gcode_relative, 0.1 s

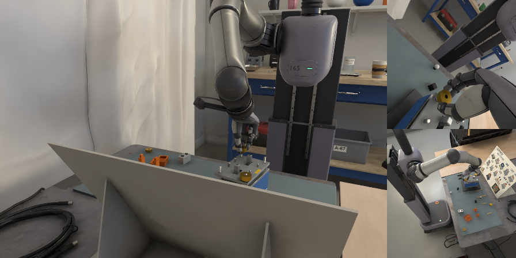R 446 -90 882, 0 0 -100, -99 15 0, 18, tips 12 24 104, 20 56 105, 5 55 105, -8 36 47. Base. Camera 1099 101 1146, -85 -43 -31, -45 89 0

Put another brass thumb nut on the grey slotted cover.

G91 G1 X-0.1 Y-0.1 Z-2.7 A0.0 B0.0 C0.0 S2.9
